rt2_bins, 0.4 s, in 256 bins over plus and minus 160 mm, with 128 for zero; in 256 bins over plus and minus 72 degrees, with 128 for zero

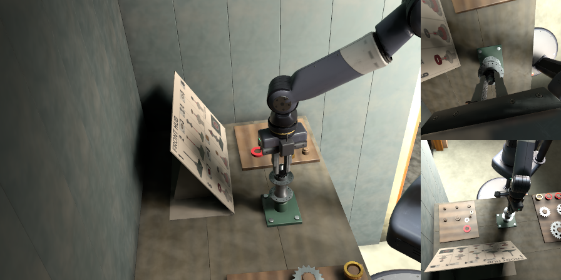R 429 232 960, 1 0 -100, -59 -81 -1, 18. Camera -61 926 1727, 58 -54 -62, -73 -68 -9

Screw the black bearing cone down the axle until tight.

0 128 128 128 128 128 47 221
